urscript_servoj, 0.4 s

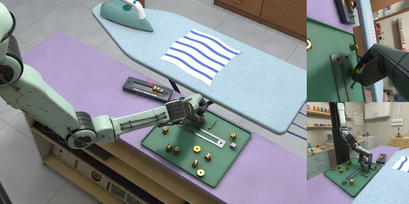R joints 9 17 70 32 -47 -90, 735 -27 31, 48 -28 -83, 55 84 4, 0, tips 20 43 148, 22 72 150, 8 53 80, -13 49 72. Torso joints 762. Camera 43 -875 1408, 31 57 -76, 87 -49 -1
servoj([0.1532, 0.3016, 1.2283, 0.5664, -0.8120, -1.5790])
rq_move(254)
set_thumb([0.020, 0.043, 0.148])
set_index([0.022, 0.072, 0.150])
set_middle([0.008, 0.053, 0.080])
set_ring([-0.013, 0.049, 0.072])
set_torso([0.762])

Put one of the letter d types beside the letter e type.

servoj([0.1241, 0.2932, 1.2704, 0.4424, -0.7951, -1.3692])
rq_move(255)
set_thumb([0.022, 0.060, 0.142])
set_index([0.025, 0.053, 0.143])
set_middle([0.008, 0.054, 0.076])
set_ring([-0.013, 0.050, 0.068])
